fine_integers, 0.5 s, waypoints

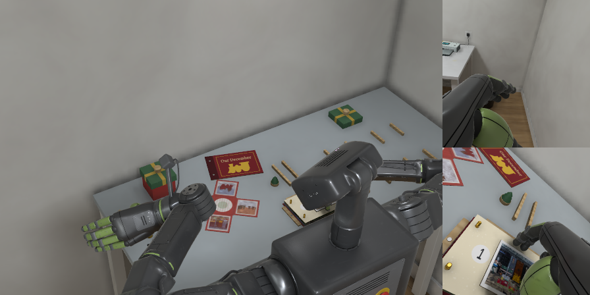R 446 -288 836, 1 0 -100, 100 -1 1, 80, tips 15 -2 124, 24 93 126, 7 94 125, -10 40 65, -22 40 57. L 322 419 1215, 73 27 -62, 22 -96 -17, 96, tips 15 12 123, 21 -106 124, 4 -106 125, -13 -107 122, -28 -104 102. Base. Camera -654 688 2250, 67 -38 -64, -50 -87 0
44599,-28796,83561,22290,22023,38,8001,1486,-153,12448,2352,9324,12567,654,9373,12526,-989,4037,6505,-2195,3997,5675,32240,41872,121516,-26221,-1846,-12134,9600,1503,1199,12308,2111,-10567,12423,396,-10620,12530,-1256,-10690,12154,-2815,-10440,10221,0,0,0

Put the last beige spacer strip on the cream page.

44609,-28814,85435,22290,22020,32,7904,1496,-32,12460,2347,9280,12559,648,9376,12519,-990,4045,6590,-2192,3987,5833,32236,41864,121519,-26227,-1841,-12125,9600,1502,1195,12310,2112,-10563,12425,396,-10616,12531,-1257,-10692,12153,-2815,-10437,10222,-1,-11,2
